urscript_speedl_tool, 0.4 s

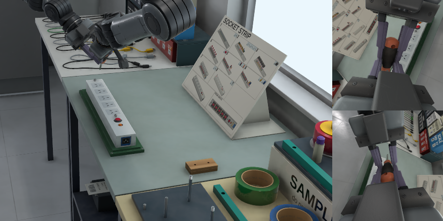R -169 593 1585, -16 63 76, 66 -50 56, 32. L -176 609 1608, 72 63 -30, -67 50 -55, 32. Base. Camera 786, 2 44 90, 100 -5 0

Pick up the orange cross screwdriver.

speedl(in_tool([0.000, 0.000, 0.000, 0.00, 0.00, 0.00]), a=5) # right
rq_move(255) # right
speedl(in_tool([0.000, -0.001, 0.001, 0.01, 0.00, -0.01]), a=5) # left
rq_move(131) # left
set_base([0.000, 0.000, 0.000])
